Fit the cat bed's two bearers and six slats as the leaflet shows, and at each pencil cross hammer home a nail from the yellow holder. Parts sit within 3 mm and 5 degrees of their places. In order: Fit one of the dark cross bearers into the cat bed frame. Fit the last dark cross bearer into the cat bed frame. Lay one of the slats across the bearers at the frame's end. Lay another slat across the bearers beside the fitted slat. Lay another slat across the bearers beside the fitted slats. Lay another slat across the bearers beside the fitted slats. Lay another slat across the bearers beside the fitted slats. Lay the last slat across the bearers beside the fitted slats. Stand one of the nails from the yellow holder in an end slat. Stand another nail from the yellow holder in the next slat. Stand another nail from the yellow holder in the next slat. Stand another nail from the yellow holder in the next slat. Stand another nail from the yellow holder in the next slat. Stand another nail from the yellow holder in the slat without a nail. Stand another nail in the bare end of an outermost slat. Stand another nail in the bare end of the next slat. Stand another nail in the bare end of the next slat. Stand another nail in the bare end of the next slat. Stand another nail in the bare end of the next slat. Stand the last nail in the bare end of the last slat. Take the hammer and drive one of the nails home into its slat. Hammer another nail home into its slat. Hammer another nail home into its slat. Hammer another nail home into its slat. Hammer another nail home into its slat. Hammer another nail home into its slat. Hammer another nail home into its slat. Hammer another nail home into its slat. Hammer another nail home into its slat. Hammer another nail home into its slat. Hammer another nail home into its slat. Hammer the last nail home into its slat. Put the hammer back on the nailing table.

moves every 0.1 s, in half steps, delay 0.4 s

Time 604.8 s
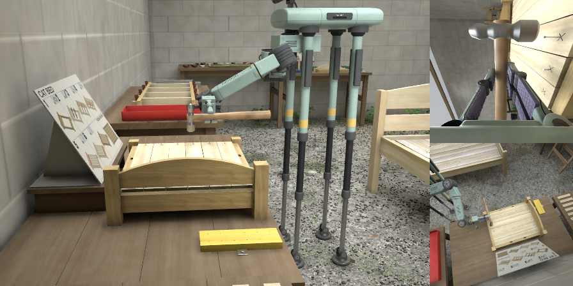C515 R499577620507507401499600507022e574529686

R515568504
R462374484
R486442498
R544626519501500506500
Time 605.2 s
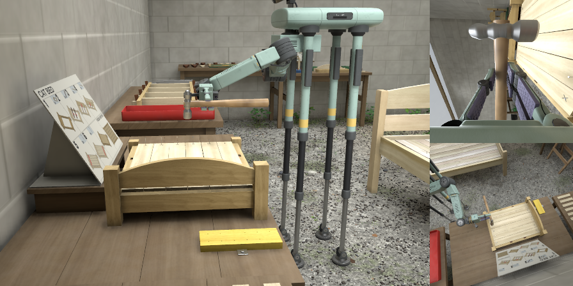C515 R499572618506508401498600508022e574524687

R553566496495502532500
R519370473492500551500
R495438495503498505500
R483636532508500451500
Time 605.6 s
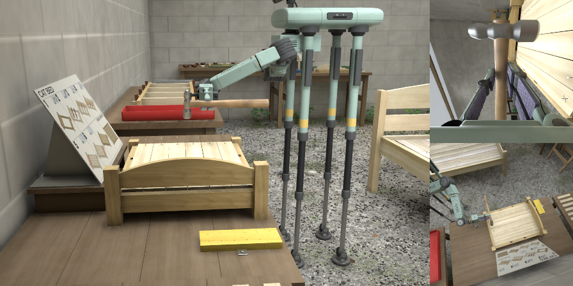C515 R499572618506508401498600508022e574524687

R488572510501502482500
R510372475493500543500
R515438492502498514500
R494624527505500458500
